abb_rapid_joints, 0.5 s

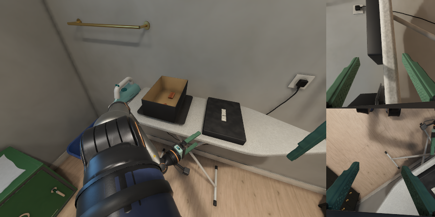R joints 123 5 -85 84 -57 100 -97, 346 36 1193, 0 0 -100, 0 100 0, 80. L joints 6 67 -74 116 -71 -81 -142, 385 344 883, 98 21 0, 1 -2 -100, 80. Torso joints 372. Camera 75 77 1402, 32 69 -64, 91 -42 0
T_ROB_R: MoveAbsJ [123.2,5.2,-85.4,84.2,-57.4,99.8,-96.7], vmax, fine, tool0;
T_ROB_R: g_MoveTo 80.0;
T_ROB_L: MoveAbsJ [5.6,66.8,-73.6,115.8,-70.8,-81.2,-141.8], vmax, fine, tool0;
T_ROB_L: g_MoveTo 80.0;
Set_torso [372.5];

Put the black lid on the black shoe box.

T_ROB_L: MoveAbsJ [12.0,64.1,-69.8,108.6,-65.7,-72.0,-141.3], vmax, fine, tool0;
